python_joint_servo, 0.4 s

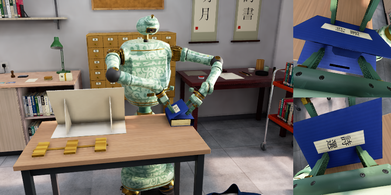R joints 87 19 -110 114 -140 50 22, 368 69 83, 13 53 -84, 97 -26 -1, 74. L joints 82 56 -108 104 -72 54 -95, 392 163 68, -17 -65 -74, -97 25 0, 91. Torso joints 352. Base. Camera 1808 -616 672, -90 32 -30, 34 94 -1
right.servo_j([1.516, 0.325, -1.928, 1.982, -2.439, 0.872, 0.376])
right.gripper.move(0.074)
left.servo_j([1.440, 0.974, -1.879, 1.807, -1.262, 0.937, -1.654])
left.gripper.move(0.091)
torso.move(0.352)
base.move(0.000, 0.000, 0.000)

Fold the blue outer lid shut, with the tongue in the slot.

right.servo_j([1.515, 0.324, -1.928, 1.979, -2.433, 0.869, 0.373])
left.servo_j([1.396, 1.033, -1.824, 1.713, -1.152, 1.056, -1.888])
